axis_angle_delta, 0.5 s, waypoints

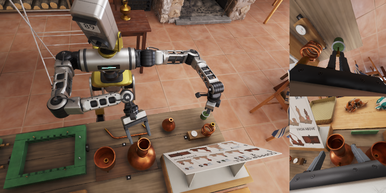R 483 127 232, 70 24 -67, 31 -95 -1, 83. L 324 587 126, 12 17 -98, -79 61 0, 11. Base. Camera 770 45 988, -56 15 -81, 15 99 8

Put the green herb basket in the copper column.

right position: -1.9 -8.4 1.0; rotation: 0.26 0.42 -0.87 9.7
left position: 2.7 -12.6 6.6; rotation: -0.02 0.01 -1.00 15.2; gripper: 0.0
base: 0.0 0.0 0.0
